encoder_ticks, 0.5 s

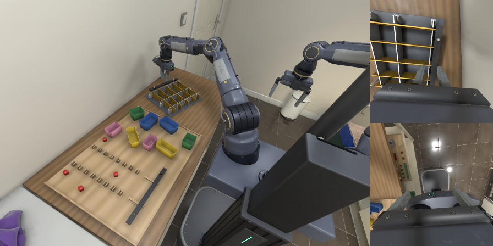R joints -43 25 12 100 -17 74 62, 305 52 283, 0 0 -100, 0 -100 0, 110. L joints 36 55 -61 46 41 77 89, 368 715 105, 0 0 -100, 29 96 0, 30. Torso joints 574. Base. Camera -503 248 695, 68 21 -70, 43 -89 15
1559,2332,2188,3181,1852,2885,2759,110,2457,2675,1359,2569,2512,2923,3057,30,574,0,0,2048

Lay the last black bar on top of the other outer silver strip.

1559,2334,2188,3181,1851,2883,2759,110,2346,2524,1292,2945,2489,2767,2900,33,574,0,0,2048
